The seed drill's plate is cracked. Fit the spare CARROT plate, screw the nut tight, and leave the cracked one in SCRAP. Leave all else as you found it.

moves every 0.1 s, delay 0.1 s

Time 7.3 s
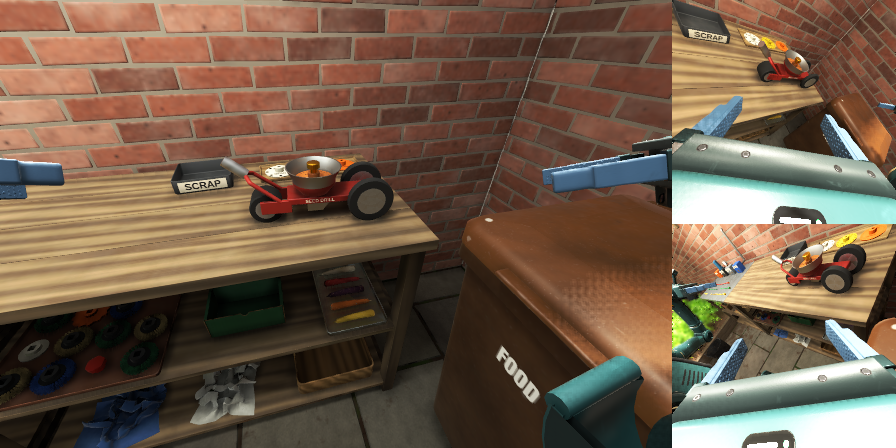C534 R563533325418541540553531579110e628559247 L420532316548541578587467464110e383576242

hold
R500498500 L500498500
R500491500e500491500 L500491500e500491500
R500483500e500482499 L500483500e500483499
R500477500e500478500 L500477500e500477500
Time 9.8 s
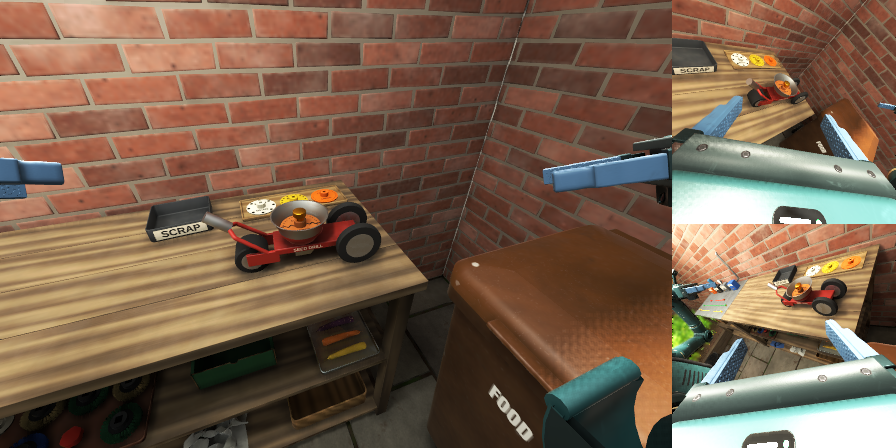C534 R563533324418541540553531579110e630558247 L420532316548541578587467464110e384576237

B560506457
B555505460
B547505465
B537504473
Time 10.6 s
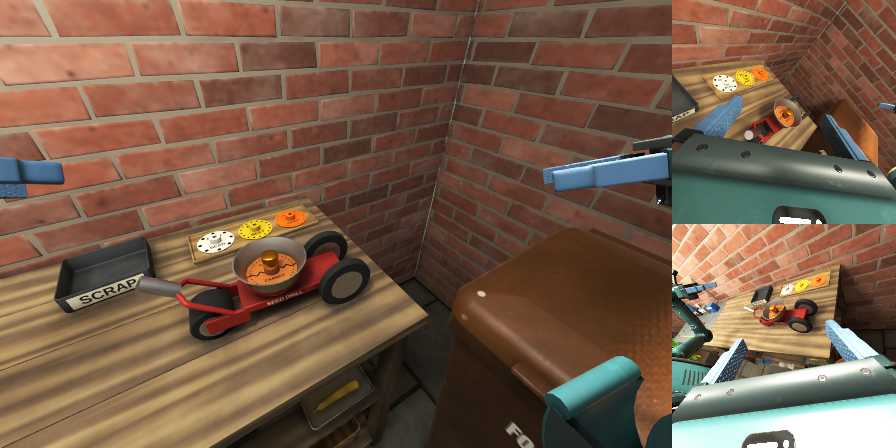C534 R563533324418541540553531579110e628558247 L420532316548541578587467464110e383576242

hold
hold
hold
hold
R493504509500502497460 L506506504497502503460
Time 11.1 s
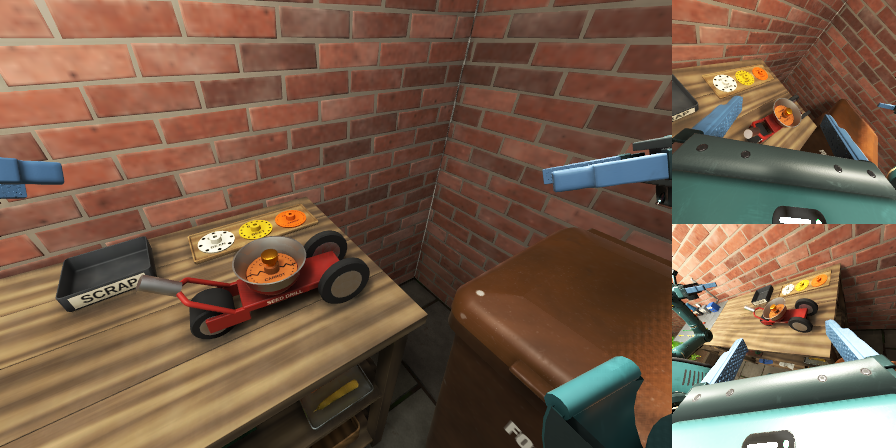C534 R563533324418541540553531579110e628558247 L420532316548541578587467464110e383576242

R485509519499505494460 L513513509494504507460
R477514529498508492460 L520519514491505510460
R473517535498510490460 L525523517489506512460
R470519538498510489462e500476543 L526525518488507513460
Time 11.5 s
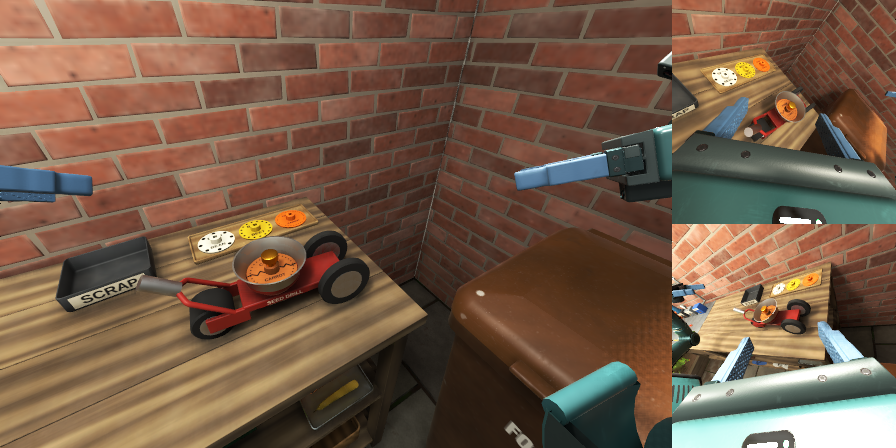C534 R557537332424547545561528574086e630553253 L426537320547551572588472462090e383573246

R469518539498510488500 L526526517488508513500
R469518539499511488500 L526525517488507513500
R470518538499511489500 L525524517489507513500e513481526
R471518538499511489500 L525524517489507514500e513480524
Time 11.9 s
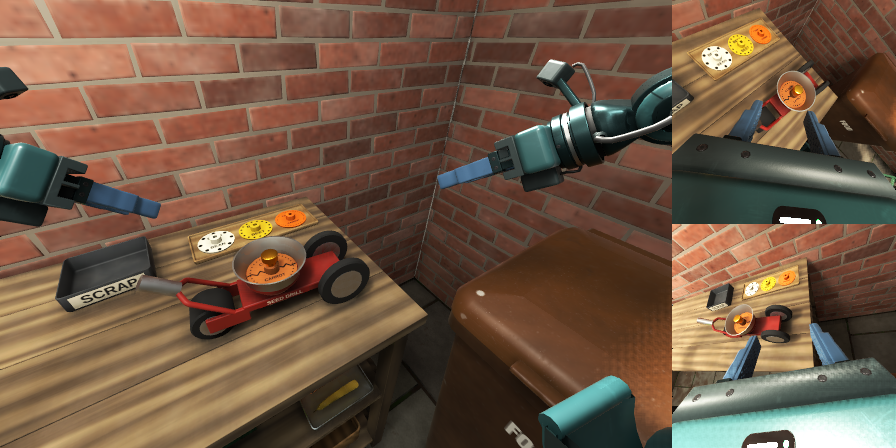C534 R543545348441561553575517564066e628542274 L437548327543572555588481456054e388566258

R471517538498511488500 L525525517488507513500e514476524
R474515534498510489500 L524524517488507513500e516474524
R478513529499508491500 L523523517489507513500e519473524
R485509520500506494500 L524523517489507513500e525475525
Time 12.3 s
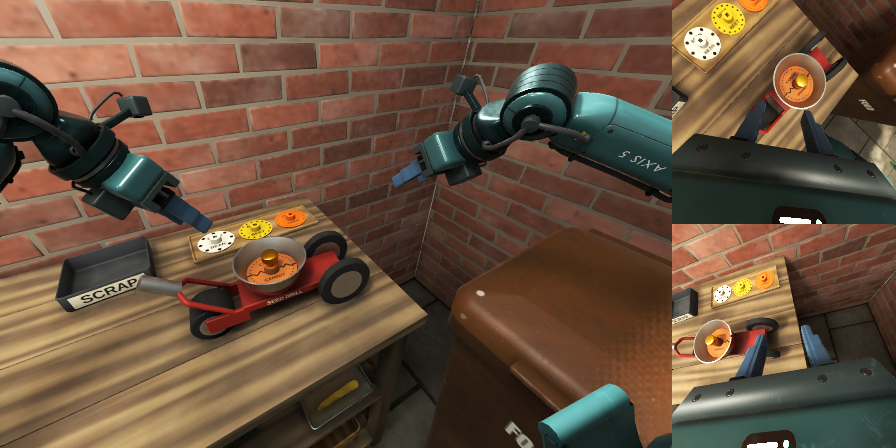C534 R530552364460570559586506551048e616537298 L448559335532588536585490449050e394556269

R491506512500504497500 L525523517488507513500e530475525
R496502506500502498500 L524522516488507513500e534475524
R499501503 L523521517489507513500
L521520516490507512500
